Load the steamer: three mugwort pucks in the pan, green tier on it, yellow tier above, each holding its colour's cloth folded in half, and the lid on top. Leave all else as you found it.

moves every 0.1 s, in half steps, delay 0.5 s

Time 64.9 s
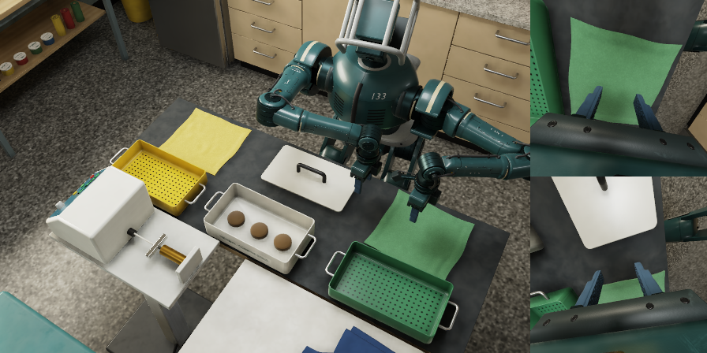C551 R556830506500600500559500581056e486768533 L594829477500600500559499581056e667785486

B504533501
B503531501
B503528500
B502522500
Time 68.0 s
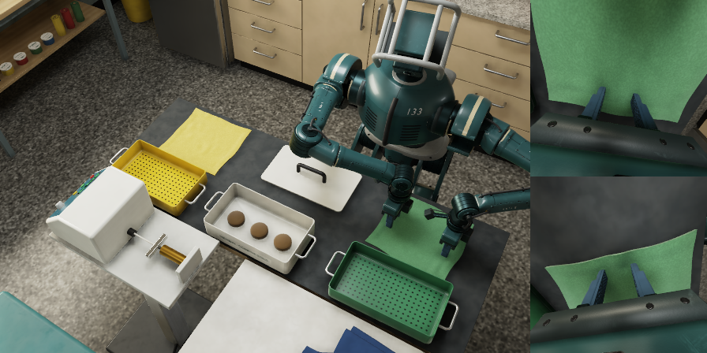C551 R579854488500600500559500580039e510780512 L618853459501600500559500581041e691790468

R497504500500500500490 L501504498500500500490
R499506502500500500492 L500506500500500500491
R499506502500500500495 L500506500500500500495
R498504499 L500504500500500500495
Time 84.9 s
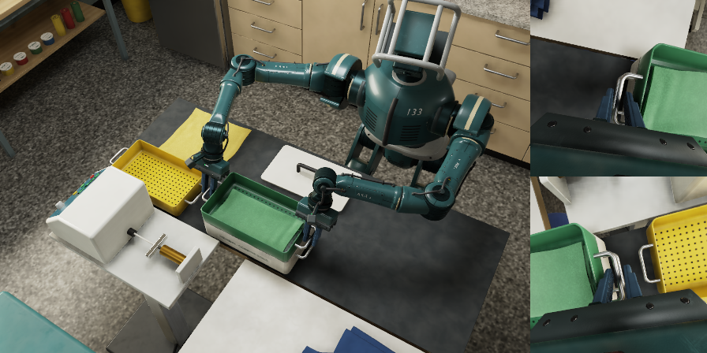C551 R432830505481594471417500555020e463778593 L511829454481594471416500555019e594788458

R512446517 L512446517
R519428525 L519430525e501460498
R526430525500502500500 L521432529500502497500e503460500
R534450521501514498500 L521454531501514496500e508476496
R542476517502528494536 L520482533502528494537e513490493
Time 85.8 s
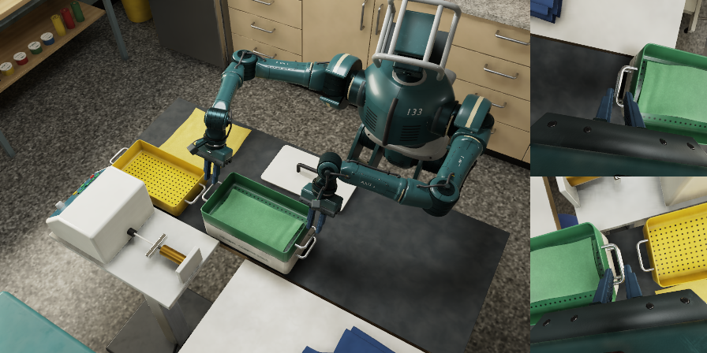C551 R436817509481594471417500556020e464776597 L515816458482594471417501556019e596781457

R556502513502536491500 L524510534503536490500
R557504514503536490500 L526510535503536490500
R555504514503536490500e501488496 L526512535502536491500
R555508514503536490500 L524512534502536491500
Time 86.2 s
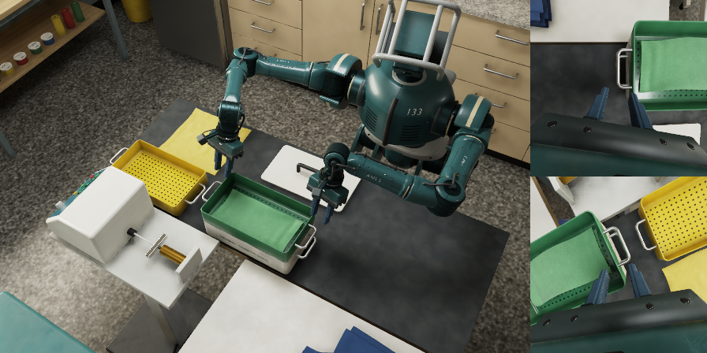C551 R446814512480595477432503573040e464775599 L519815466481595477432504574041e599780456

R556510513502536491500 L524512534503536490500
R556512513502536491500 L524512534503536490500
R553516513500536490500 L523514533502536491500
R553520513501536488500 L523516533502536491500
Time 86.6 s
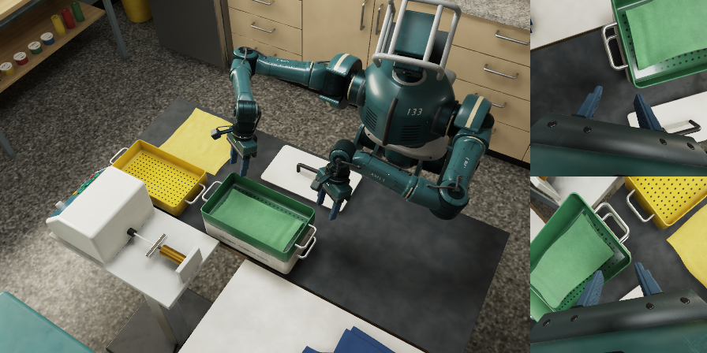C551 R459814515481597484455506589056e464774598 L524817473482597484455506589056e601782454

R553522513503536490500 L524516534503536490500
R554524511503536490500 L526516532503536490500
R554524511503536490500 L524516531502536491500
R553524513502538491500 L524518531502534491500
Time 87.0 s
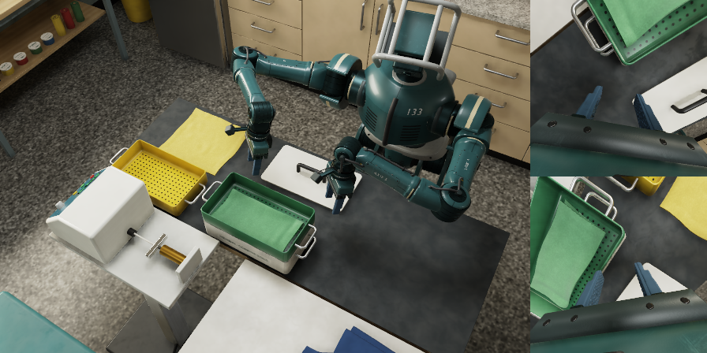C551 R472816519484598491484507598056e464772596 L530820482486599491485507599056e602784453

R553526513500538490500 L523518533503534490500e496502502
R551526512500536490500e500496490 L523516533503536490500e496488502
R550524511502534491500 L522514530502534491500e500478500
R548520509502532491500 L522514527500530493500
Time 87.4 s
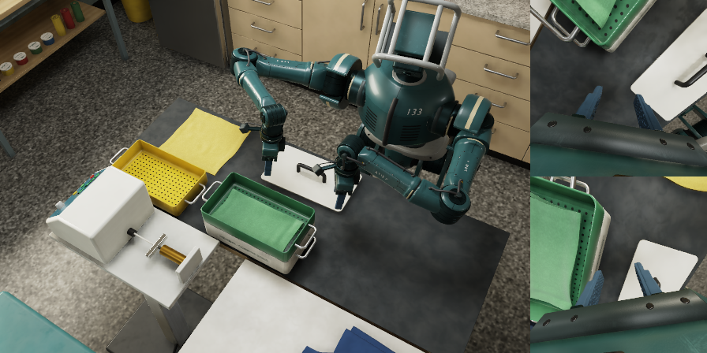C551 R482821521489599495507506600056e464773594 L535823488490599495509506599056e602786453

R538516509502524491500 L517512521500524493500
R525512507502518494500 L513510515502518494500
R513506503 L507504508502510497500
R506502499
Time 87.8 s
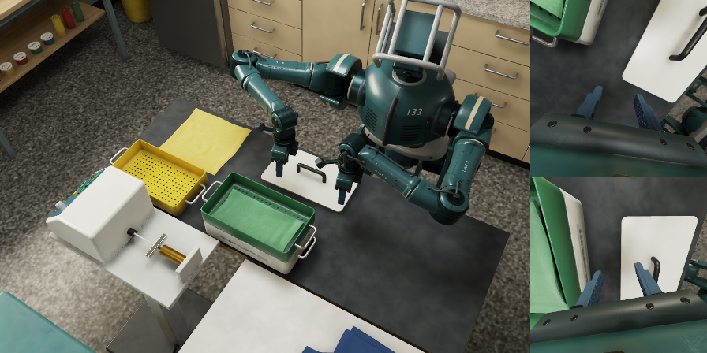C551 R493826524495600499535503594056e463773592 L540826495496600499535502594056e602786454

L500500500
hold
hold
B500499500
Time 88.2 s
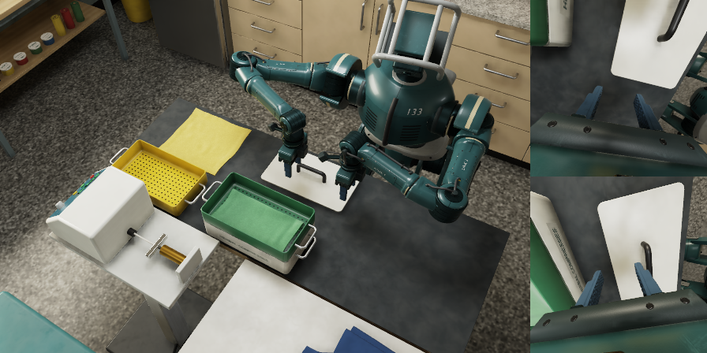C551 R501830526500600501552500585056e463773590 L543829500501600500552500586056e601785454

B500496500
B500493500
B499490500
B499488500
B499485500
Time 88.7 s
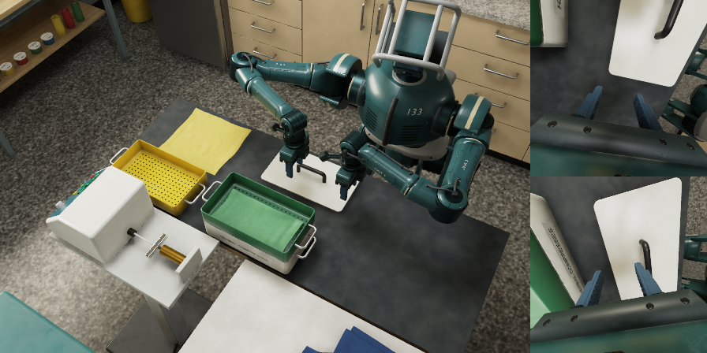C551 R502830525500600501553499585056e463773589 L544829500501600501553499585056e601785454

B499483500
B499480500
B499477500
B499475500
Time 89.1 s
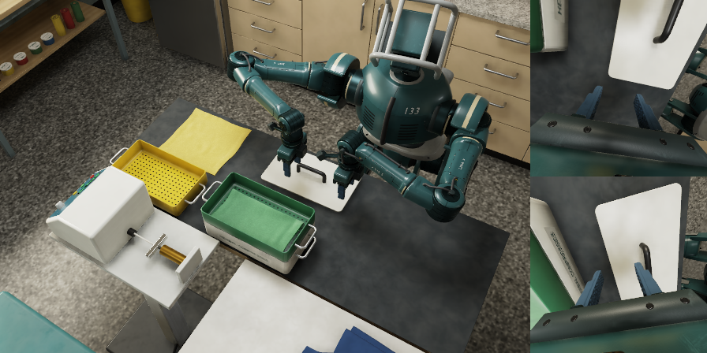C551 R500830527500600501553499585056e461773591 L542829501501600501553499585056e599785455

B498473501
B498471501
B498469500
B498467500
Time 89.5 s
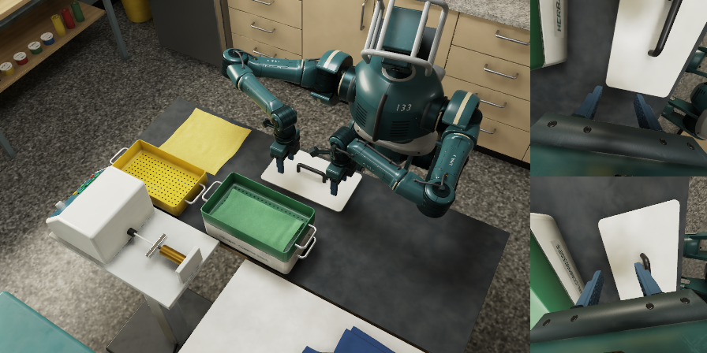C551 R494830531500600501553499585056e455773595 L536829505501600501553499585056e593785460

B498466500
B498464500
B498463500
B498462500
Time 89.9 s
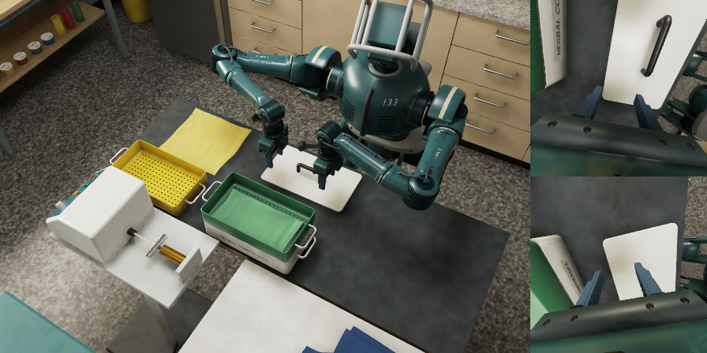C551 R485830538500600501553499585056e446773601 L526829512501600501553499585056e584785466

B498462501
B498461501
B497460500
B497460500
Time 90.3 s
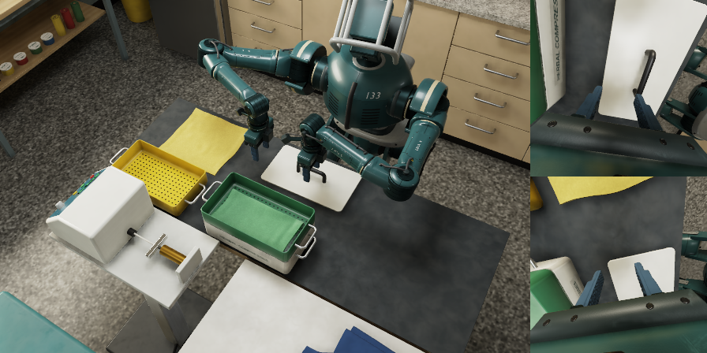C551 R473830546500600501553499585056e434773610 L514829521501600501553499585056e572785475

B498460500
B498460500
B498460500
B498460501
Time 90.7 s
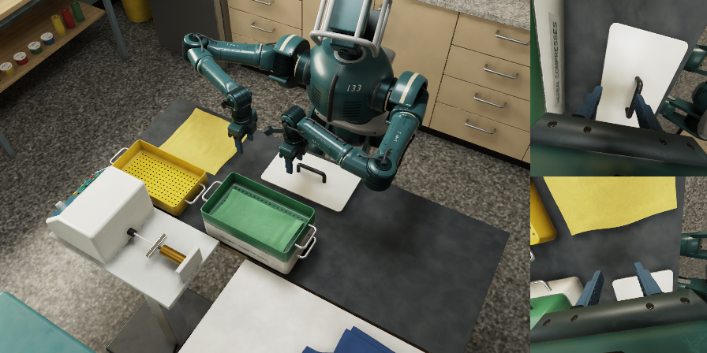C551 R459830556500600501552499585056e420773619 L501829530501600501552499585056e558785484

B498461501
B497462500
B497463500
B498465500
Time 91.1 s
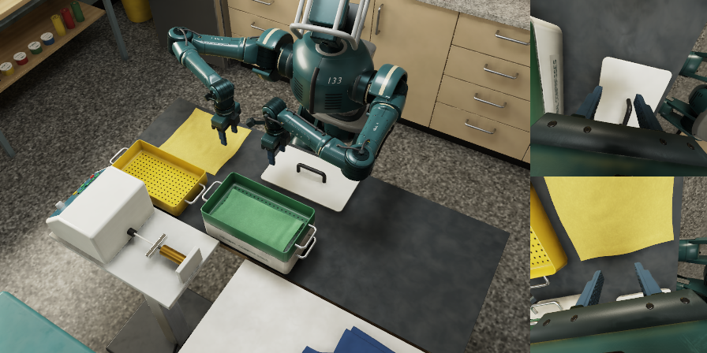C551 R445830566500600501553499585056e406773629 L487829540501600501552499585056e544785494

B498466500
B498468500
B498469500
B499471500
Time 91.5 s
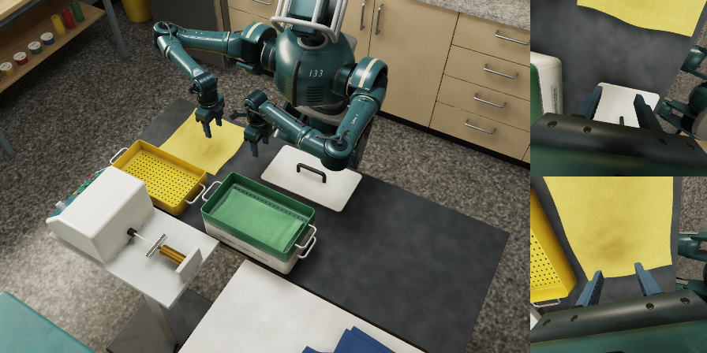C551 R431830575500600501552499585056e392773639 L473829550501600501552499585056e531785504

B499473501
B499476501
B498478500
B499480500
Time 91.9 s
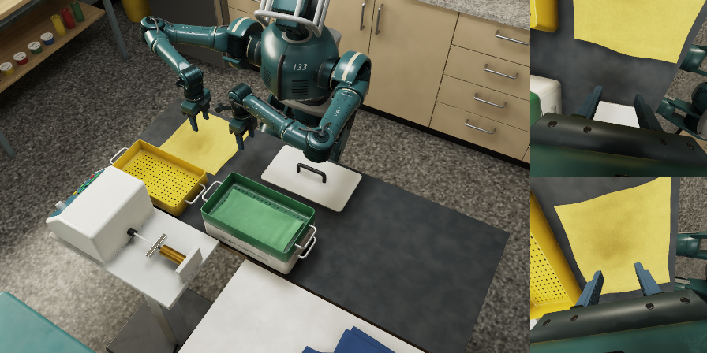C551 R419830584500600501552499585056e380773647 L461829558501600501552499585056e519785513

B499482500
B499485500
B499488500
B500491500
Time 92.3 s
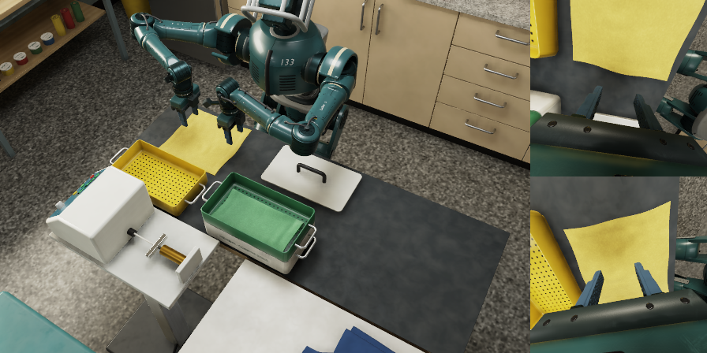C551 R410830590500600501552499585056e370773654 L451829565501600501552499585056e509785519

B500494500
B500496500
hold
hold
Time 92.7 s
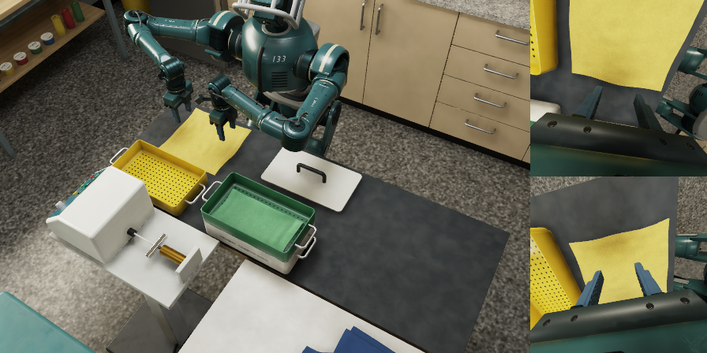C551 R403830595500600501552499585056e363773659 L444829570501600501552499585056e502785525

hold
R499520504 L498520503
R497542510500502500500 L494542505500502500500
R497560508 L495558504
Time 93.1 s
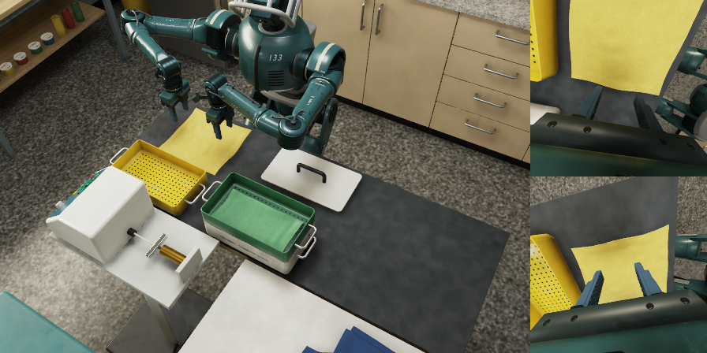C551 R401830596500600501552499585056e361773660 L442829571501600501552499585056e500785526

R499566502 L497564500
R500568500 L500566500
R500564500 L500562500
R500554500 L500552500
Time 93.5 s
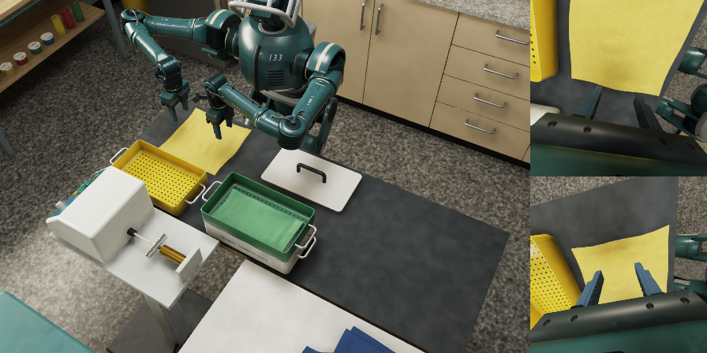C551 R401831597500600501552499585056e361773660 L442831571501600501552499585056e500786526

R500540500 L500540500
R500522500 L499522502
hold
L500500500
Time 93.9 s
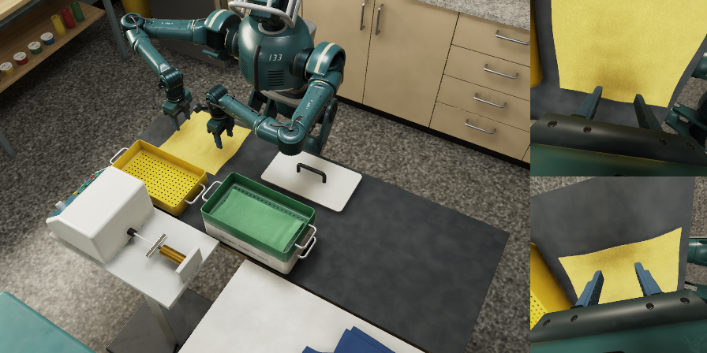C551 R400847598500600501553499585056e360780660 L442846572501600501553499585056e500795526

R500502500
hold
R500502500 L500502500
R500504500 L500504500
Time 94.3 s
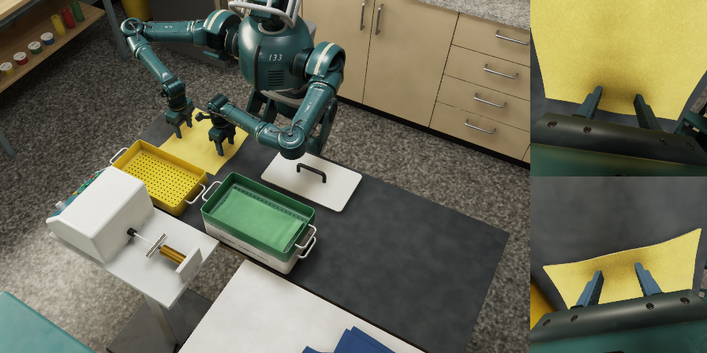C551 R400854598500600501553499585056e360782659 L441853572501600501553499585056e500798527

L500504500
R500504500498500499490 L500506500500500500490
R500504500498500499490 L500506500500500500490
R500504500500500500490 L500504500500500500490
R500504500500500500490 L500506500500500500490
R498504499500500500490 L500506500500500500490
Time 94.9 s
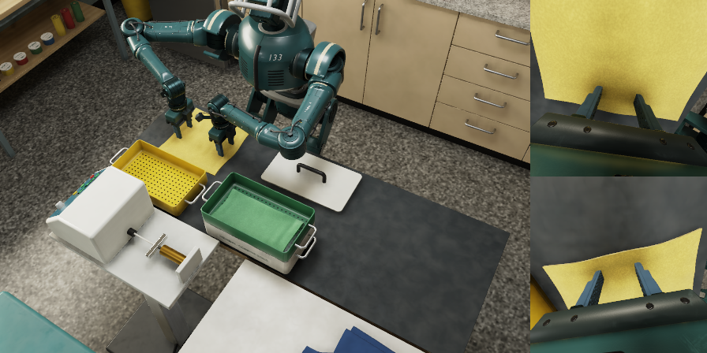C551 R400854598500600501553499585056e360782659 L442853572501600500553499585056e500798527

R498504499500500500490 L500506500500500500490
R498504499500500500490 L498504499500500500490
R500504500500500500490 L500506497500500500490
R500504500500500500490 L500506497500500500490
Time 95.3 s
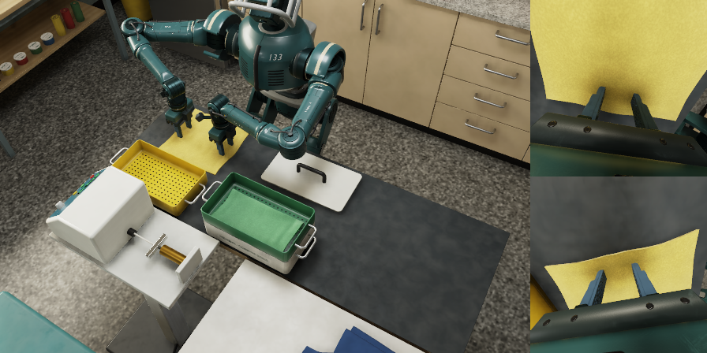C551 R400854598500600500553500585042e360782659 L442853572501600500553499585042e500798527

R500504500500500500490 L501506498500500500490
R500504500500500500490 L500506500500500500490
R499504502500500500494 L500504500500500500494
R497504500500500500495 L500506500498500499495
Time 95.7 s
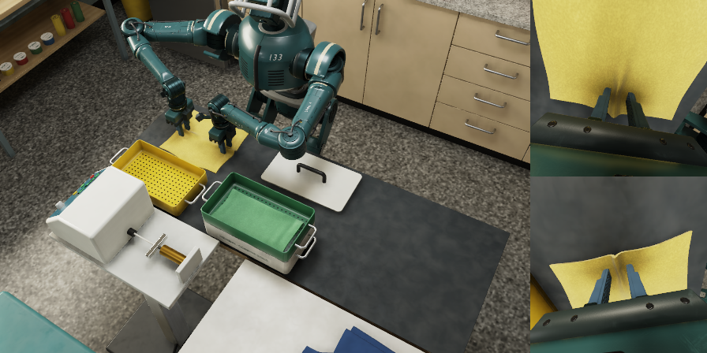C551 R400854598500600500553500585024e360782659 L441853572501600501553499585024e500799527

R498504499
L502506501501500498500
hold
R498504499500500500490 L502506501501500498490
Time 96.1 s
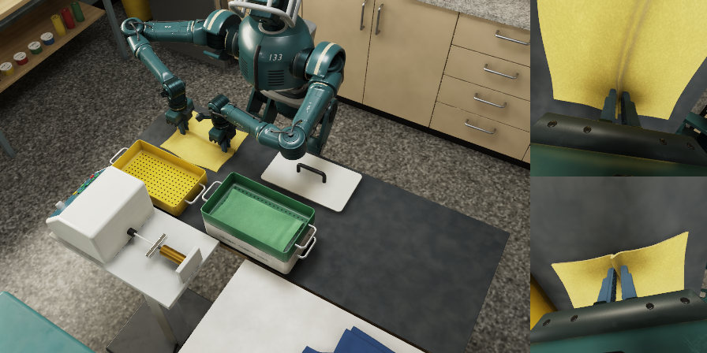C551 R401854598500600500553500585005e360782659 L441853572500600500553500585005e501799527

hold
hold
hold
R495478496499500502500 L500478497499500502500
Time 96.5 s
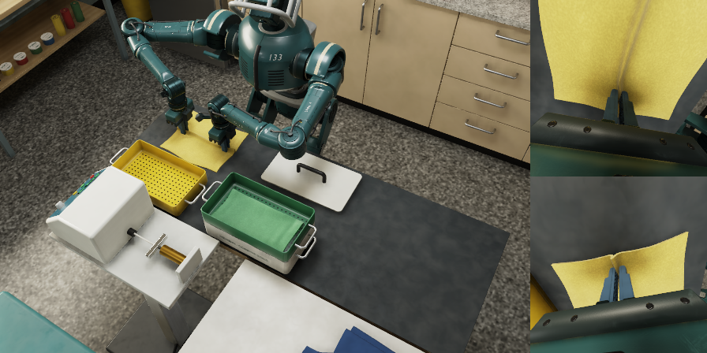C551 R401854598500600500553500585005e360782659 L441853572500600500553500585005e500798527

R493448492496500502500 L496448492496500502500
R491416488495500504500 L494416488492500504500
R491400485494502505500 L493400487492500504500
R488394483492502507500 L489394484491500505500
R485394481492500507500e506460502 L486394479491500505500e493428502
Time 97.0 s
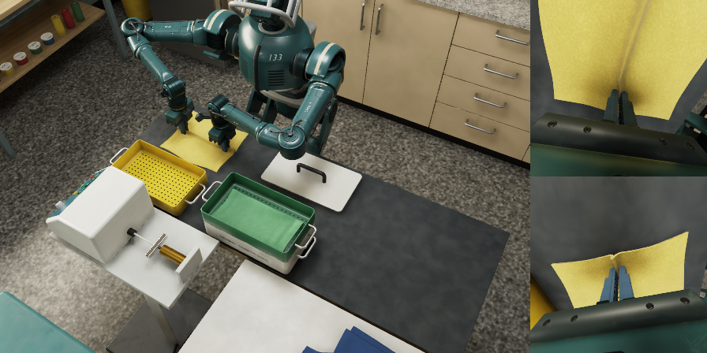C551 R400854598500600500553500585004e360782659 L441853572501600500553499585004e500799527

R476400469491500505500e506460495 L477402467489500504500e500410507
R464408455490500507500 L464410455488500506500e500416510
R449430438488500509500 L448430440485500509500e496444512
R436452426485500509500 L436452426484502511500
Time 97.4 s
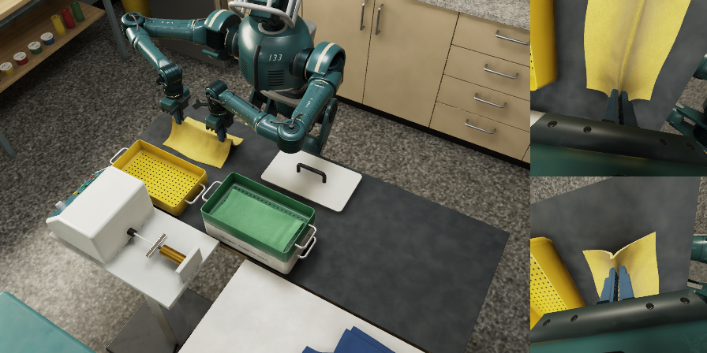C551 R399835595497600495553506584004e361778661 L440834569497600496553505585004e500790526

R429472418485502509500 L428470417485502509500
R427482414484502511500 L425482414485500509500
R426490413484500511500 L424490411484500511500
R429494412484500511500 L427496411484502511500
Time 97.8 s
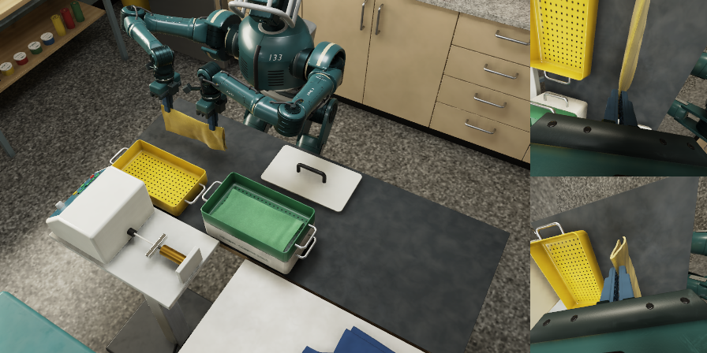C551 R392815587492599488553514584004e362770660 L434814561493599488553514584004e499773527

R431502409484500511500e504498455 L428502409484502511500
R432510408484500511500e507500452 L430510408484500511500
R437518408484500511500e507506448 L434518409483500512500
R443522413484500511500 L442522415484500511500
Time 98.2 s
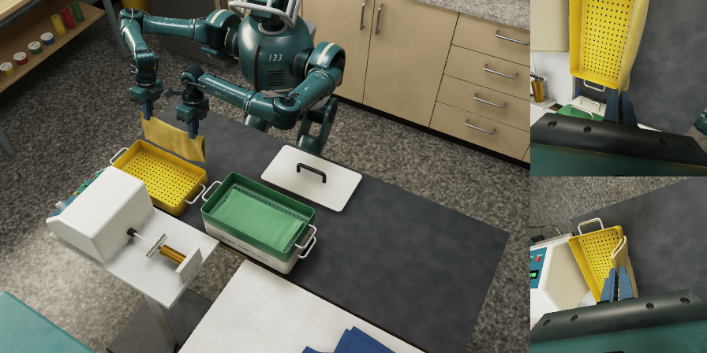C551 R375809567485596477552527581004e362767651 L417807541486596477552527581004e494769531

R455520427487500507500 L454520429487500507500
R466516449491500505500 L466516449490500507500
R481508473494500505500 L481510473
L493506490
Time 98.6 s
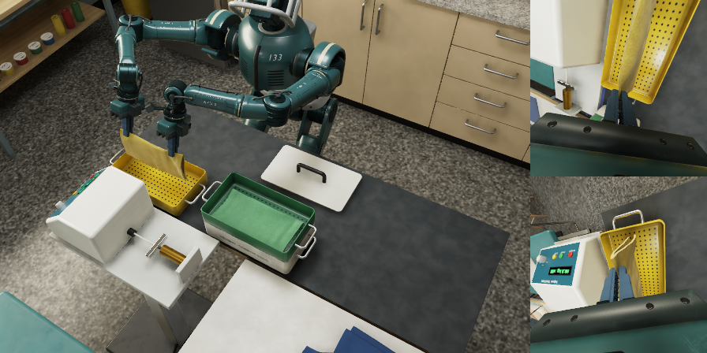C551 R362810550480593469550537578004e363767643 L404808524480593469550537578004e489769535

hold
hold
hold
hold
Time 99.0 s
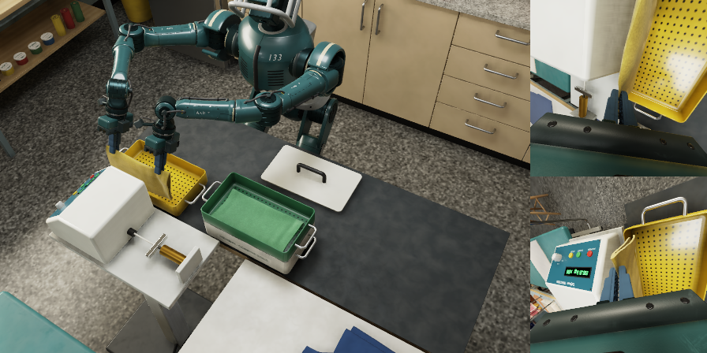C551 R354813537476589462548545575004e365769633 L395812511476589462548545575004e483773539

hold
hold
hold
hold
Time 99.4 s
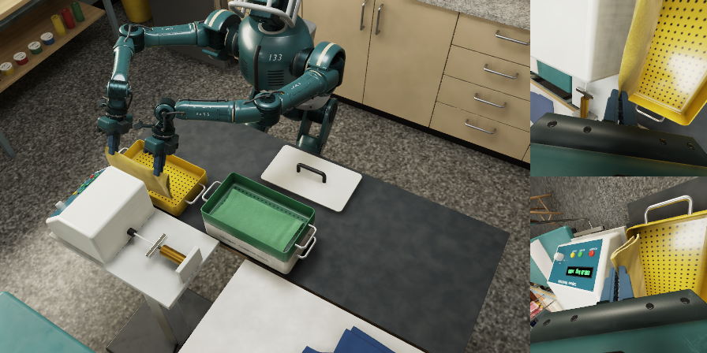C551 R353813536475589462548546575004e365770632 L395812510476589461548546575004e482773540

hold
R500524500 L500526500
R502548501 L500552503
R505562509 L504564508
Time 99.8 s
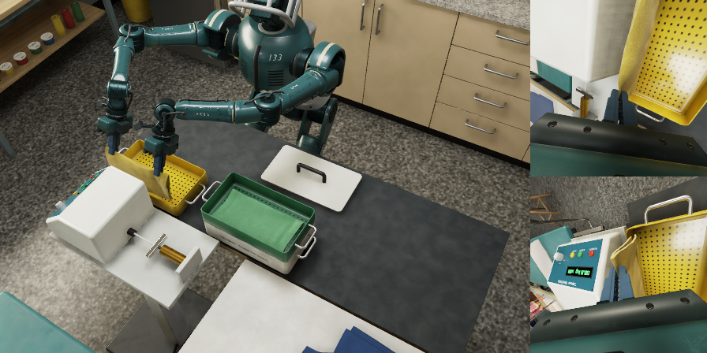C551 R353813537475589462548546575004e365770632 L395812510476589461548546575004e482773539

R509558517501500498500 L511558516501500498500
R518548526505500496500 L518550526505500496500
R522540534508500493500 L522542534508500496500
R525536540510500493500 L525536540509500495500
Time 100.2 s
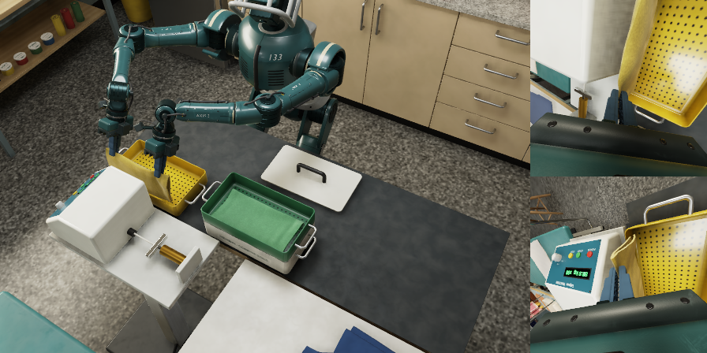C551 R354817537475589462548546575004e365771632 L395816510476589461548546575004e482774539

R527536541510500493500 L527534541510500493500
R527538541510500493500 L527536541512500491500
R525538540512500491500e497502513 L526538538512500491500e507510490
R524540538513500493500 L525540537513500493500
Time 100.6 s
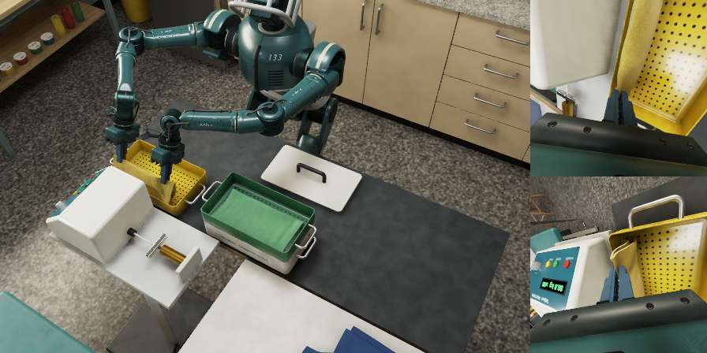C551 R356828541476590464549543576004e363775635 L398828515477590463548543576004e484781536

R523538535513500493500 L523540535513500493500
R520538530515500491500 L518540532513500493500
R516538525513500490500 L518538526512500491500
R516538522512500491500 L516536522513500490500
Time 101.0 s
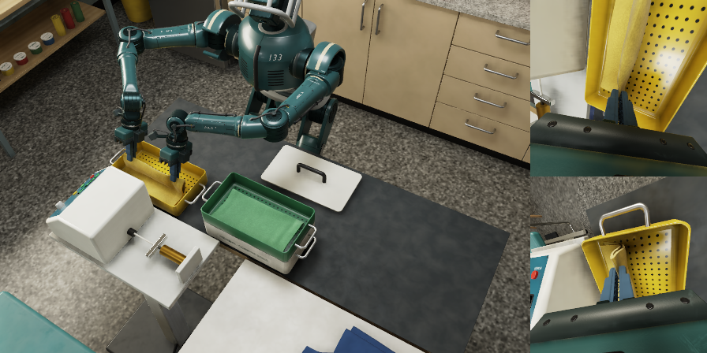C551 R362836550481594471551535579004e362778639 L403835523482594470550535579004e487785534

R514536521510500493500 L513534520512500491500
R507522513508500496500 L507522513508500496500
R502508504504500498520 L504508505504500498520
R500502500
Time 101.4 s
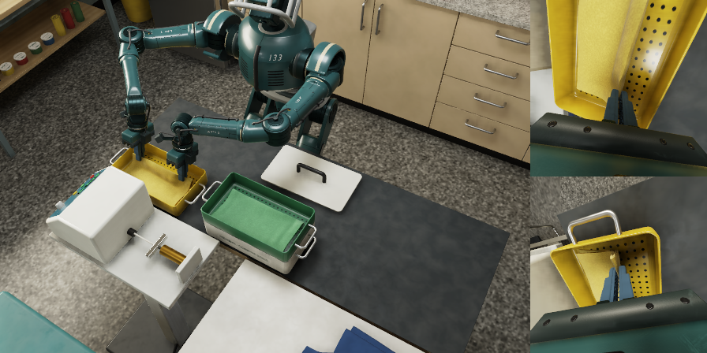C551 R367845557488597481553523582004e362779641 L408845531487597480552524582004e489790533

hold
hold
hold
hold
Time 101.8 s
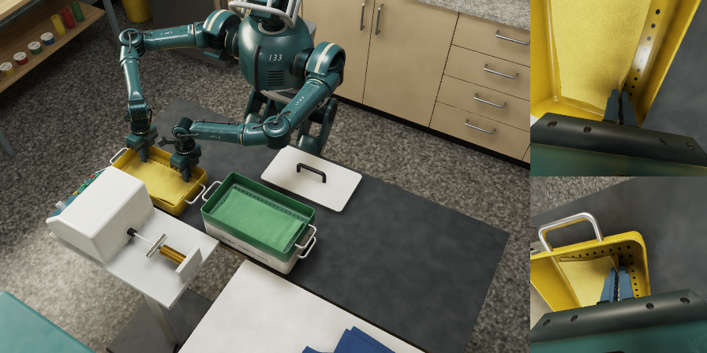C551 R369850560491599486553517583004e362781641 L410849534491598485553517583004e489792533

hold
R502472504 L502474504
R504444508 L505448506
R506424512 L507428508
R503428512500498500500 L508430506500498500500
R495448509502488504500 L508450499500488503500
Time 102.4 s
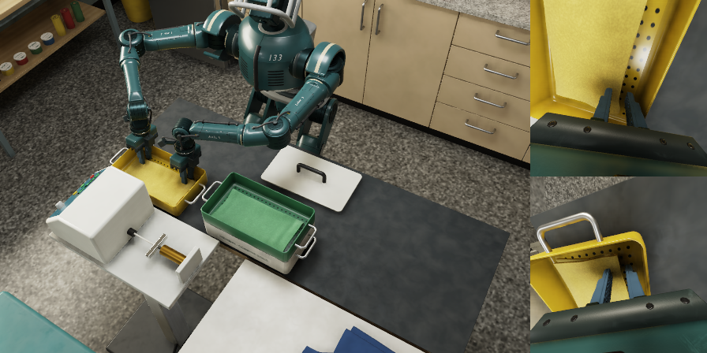C551 R369850560491599486553516583024e362781640 L410849534492599486553516583024e489792533

R488472506502478507500 L506474492501476506500
R483490502504470508500 L504488488503468510500e512492491
R482496504503464510497 L503494490503466510497e510492493
R482500504503462510500e500498507 L504498488503464510500
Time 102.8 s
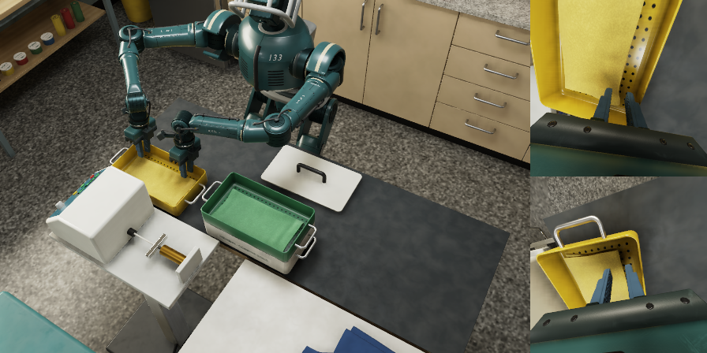C551 R369840562491599486553517583024e361778643 L411840535491599486553517583024e489788532

R480502503503464510500e500498507 L503500487503464510500
R477502500501464511500e500496507 L504498485501464511500
R478504503501464511500 L505502484501464511500
R476502502503464510500 L505502484503464510500
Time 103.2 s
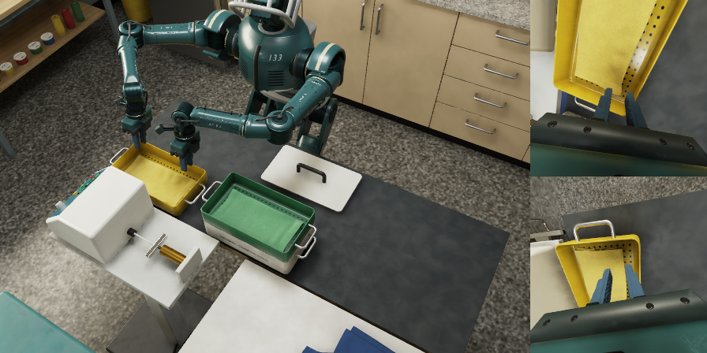C551 R367832563489598486537517591023e361775645 L412832534489598485536518592024e492784530

R476504502503464510500 L505502484503464510500
R476504502503464510500 L505502481503464510500
R476502502503464510500 L505502481504464511500
R477502500501464511500 L505500484503464512500
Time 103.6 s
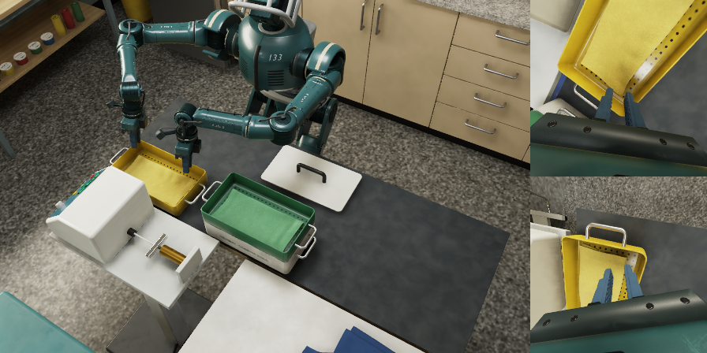C551 R363833564486598484509518598021e361775647 L413832531486598483509519598021e495785529

R479504501501464511500 L505500486501464511500
R483502502503464510500 L504500488503464510500
R482502501503462510500 L503502487503462510500
R482502501503464510500 L504502485503464510500
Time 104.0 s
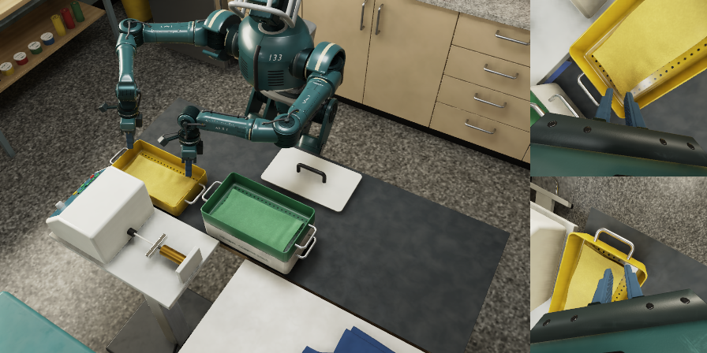C551 R358833564484597482485516598021e361776649 L414833528484597481484517597021e496786528

R482504501503464510500 L504500485503464510500
R482502501503464510500 L505500486503464510500
R480502503503464510500 L505502484503464510500e508498496
R480502503501464511500e500498510 L505502484503466510500
